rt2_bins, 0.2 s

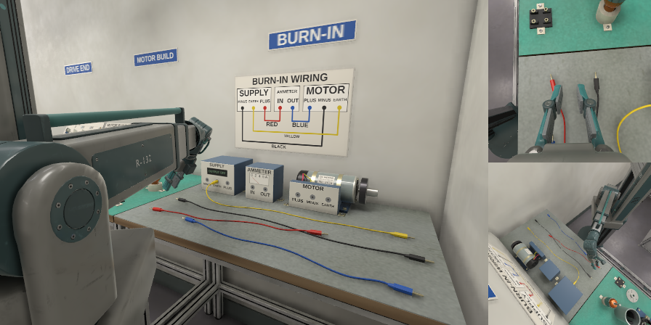R 137 635 88, -42 38 -82, 67 74 0, 25. Base. Camera 238 -257 337, 17 97 -19, 99 -17 0

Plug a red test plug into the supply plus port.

0 116 118 125 128 127 151 189 128 128 128
